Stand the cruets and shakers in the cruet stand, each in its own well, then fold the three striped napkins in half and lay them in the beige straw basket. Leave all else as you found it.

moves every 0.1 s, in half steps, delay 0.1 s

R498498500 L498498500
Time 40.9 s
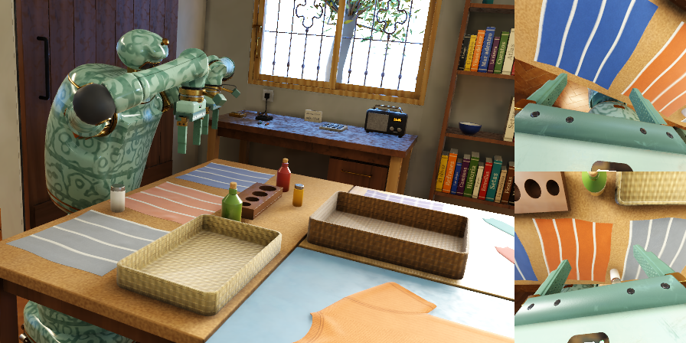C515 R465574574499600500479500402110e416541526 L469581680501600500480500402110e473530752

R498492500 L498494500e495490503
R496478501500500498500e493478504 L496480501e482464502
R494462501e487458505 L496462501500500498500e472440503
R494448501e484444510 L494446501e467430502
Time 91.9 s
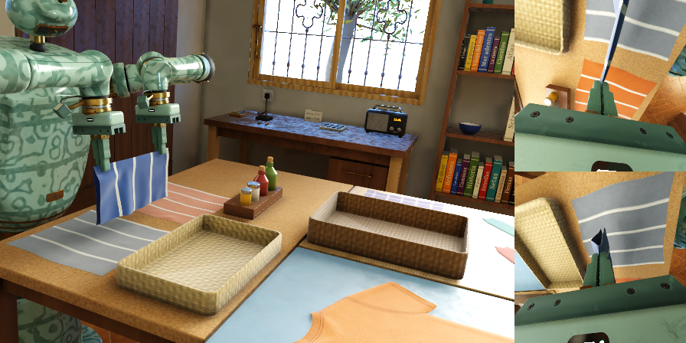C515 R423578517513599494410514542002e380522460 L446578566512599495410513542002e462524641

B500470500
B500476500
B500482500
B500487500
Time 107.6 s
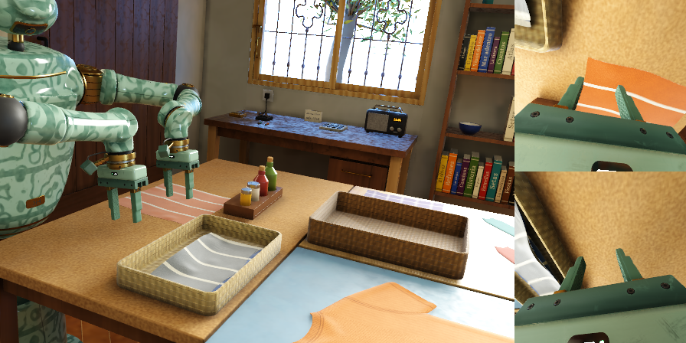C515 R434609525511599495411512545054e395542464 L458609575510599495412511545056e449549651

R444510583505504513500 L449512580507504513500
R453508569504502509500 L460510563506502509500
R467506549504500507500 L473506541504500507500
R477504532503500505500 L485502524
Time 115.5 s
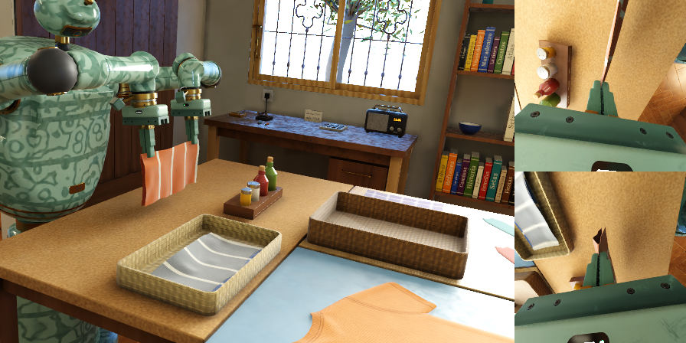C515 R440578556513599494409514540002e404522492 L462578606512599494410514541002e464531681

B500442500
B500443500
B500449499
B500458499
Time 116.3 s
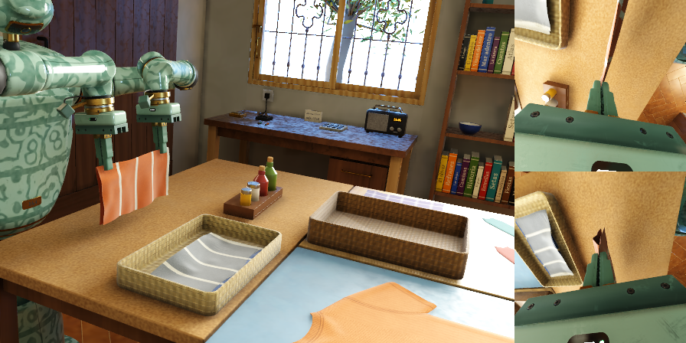C515 R424578521513599495410514540002e389522458 L446578571513599495410514541002e448531647

hold
hold
hold
R510498491500500498500 L510498491500500498500
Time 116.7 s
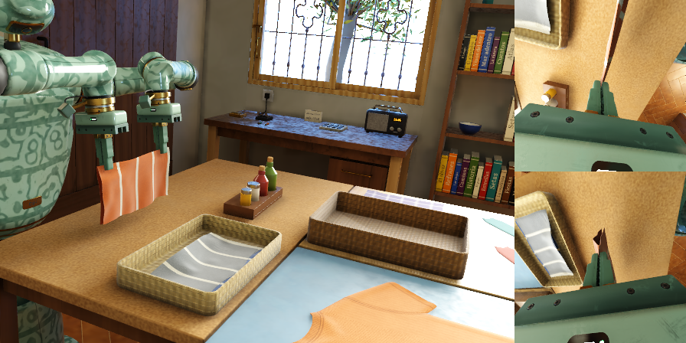C515 R425578522513599495410514540002e389522458 L447578572512599494410514541002e448531647

R522498482 L524498482
R543500463497500495500 L543500463497500495500
R560500449496500491500 L560500449496500491500
R577498436495500489500 L575498435495500489500
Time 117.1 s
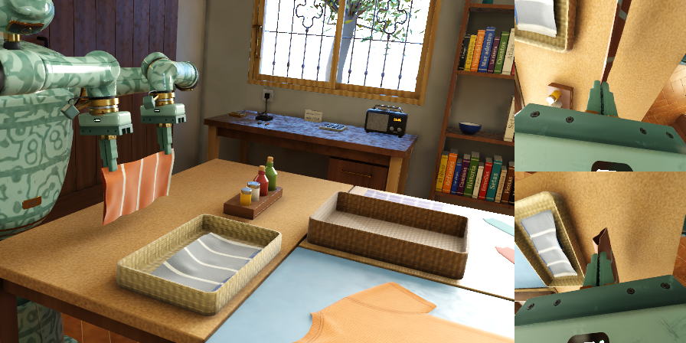C515 R429578518514599494410516540002e388522457 L451578568514599494410515541002e450532643

R587496428495500489500 L587496426495500489500
R591496425495500489500 L592498422493500487500
R591496425495500487500 L592498422492500485500
R591498425495500487500 L592498422492500485500
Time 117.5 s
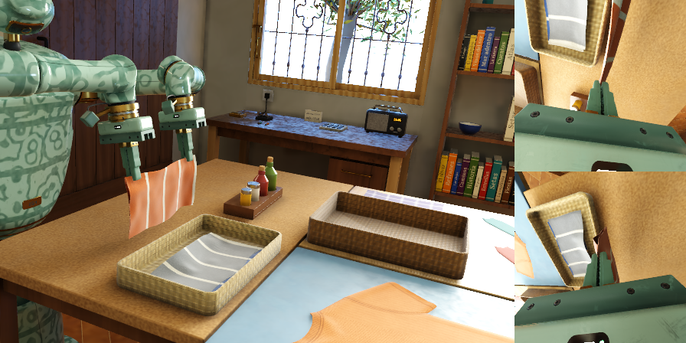C515 R447578503521597491411523540002e386522455 L469578553521597491411522540002e454534630

R593496424495500487500 L592496420493500487500
R593496424495500487500 L592496420493500487500
R593498424494500485500 L592496422492500485500
R589502427494500485500 L591502425492498485500
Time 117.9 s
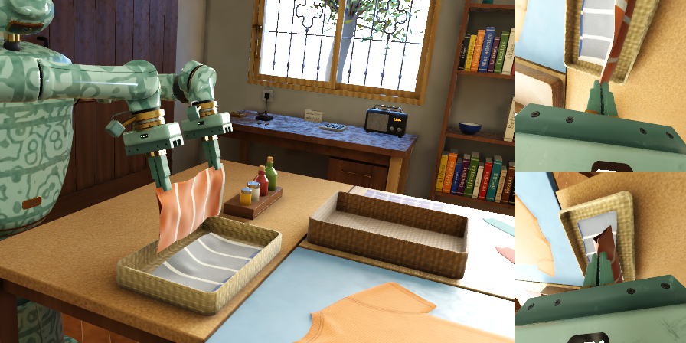C515 R466578487529595487413531539002e388524457 L488578537528595487413531539002e456537614

R585510434495500487500 L586510430492498485500
R575524445495500487500 L575526443494500485500
R562542460495500487500 L560540457494500485500
R536556479495500489500 L533556476495500489500
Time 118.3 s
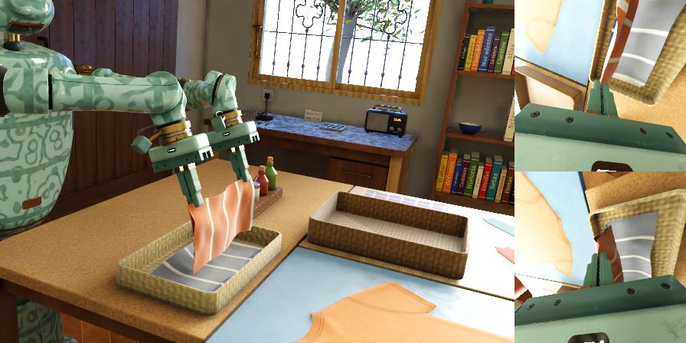C515 R483581472536592484416540538002e393529462 L505581523536592484416539538002e454541596

R507564496 L509564494
R476566512500500502500 L478568510500500500500
R456564523504500507500 L456566521502500508500
R441564529504500509500 L441564529505500511500
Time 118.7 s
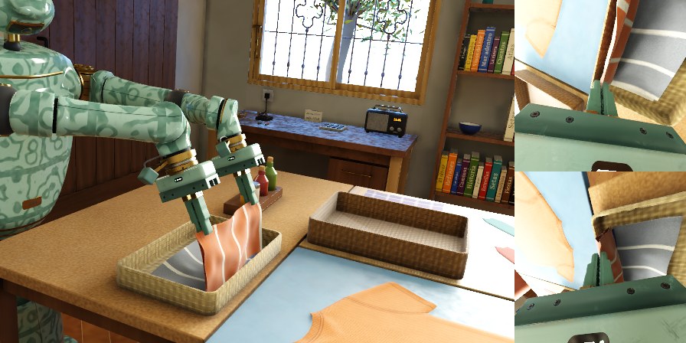C515 R486593470540590482418543537002e394537462 L508594520540590483418543537002e454549595

R435562528505500511500e478530468 L435562530505500513500
R431564529505500513500 L431562531505500513500
R433560530507500513500 L433562530507500513500
R439556529505500511500 L439556529507500511500
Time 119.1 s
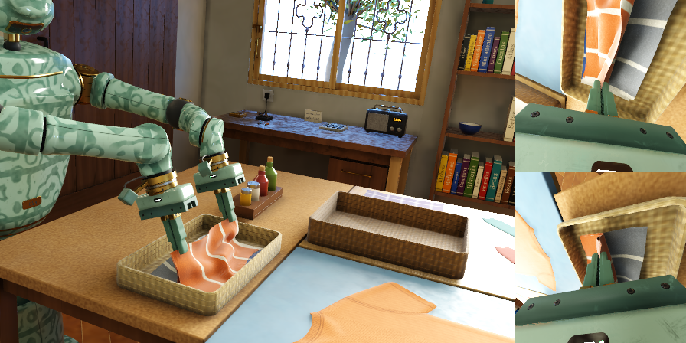C515 R473607476533593485415536538002e389543456 L495607526533593485415536538002e454556604

R448548523505500511500 L448546523504500509500
R463534515504500507500 L461534518502500508500
R476520510503500505500 L476522512501500506500
R487510507 L487510505
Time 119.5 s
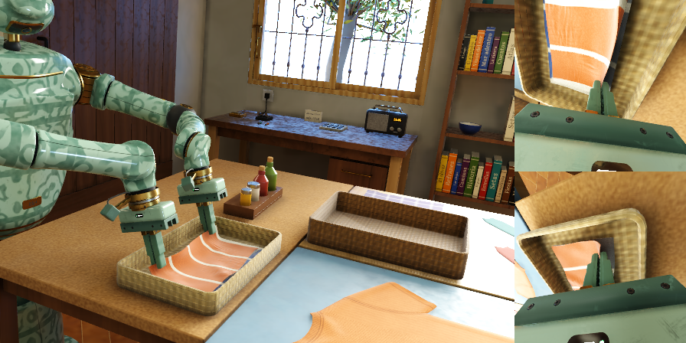C515 R462617481526596488413529539002e387547453 L484617531527596488413529539002e454560609

hold
hold
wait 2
R500496500500500500518 L500496500500500500518
R500484500 L500486500
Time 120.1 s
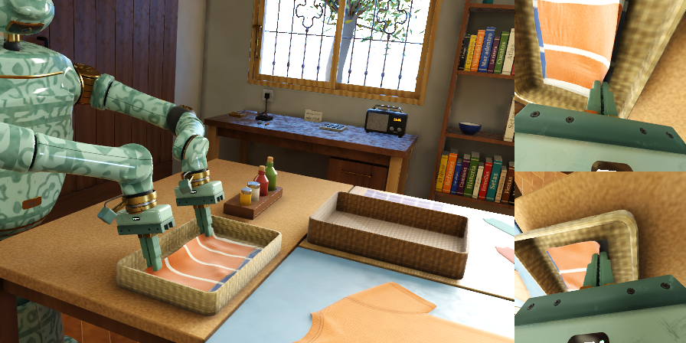C515 R461619482525596489412527539002e386548452 L483619532525596489412528539002e454561609

R498472500 L498472500
R488456503 L489456507
R475446506500500502514 L479446513500500502514
R457440510 L463440525503500503500e510456524
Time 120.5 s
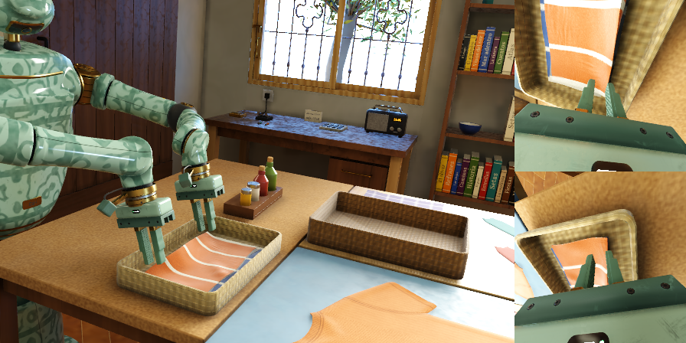C515 R460614482525596489412527539020e386545451 L482614532525596488412528539020e454558610

R438442517501500504515 L444440534503500505515
R417448522501500506500 L427448546503500505500
R404456527502500508516 L416456553504500507516
R396462529502500508500 L409462559504500507500
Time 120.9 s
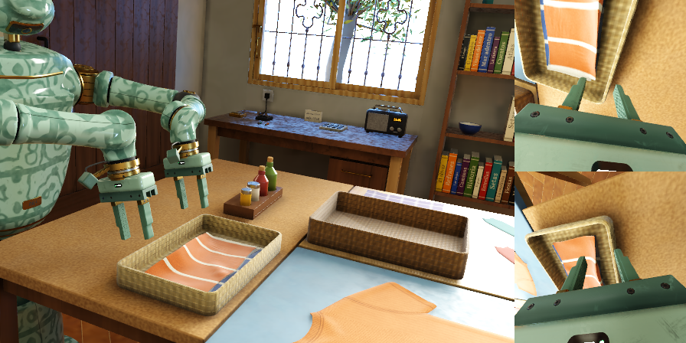C515 R448602485523597490412525540049e380537446 L472601538523597489412525540049e456550617

R397464527504500507515 L411464556504500509515
R407468524504500507500 L418468553506500507500
R421474521502500508500 L431474545506500507500
R442480516501500506500 L450480533
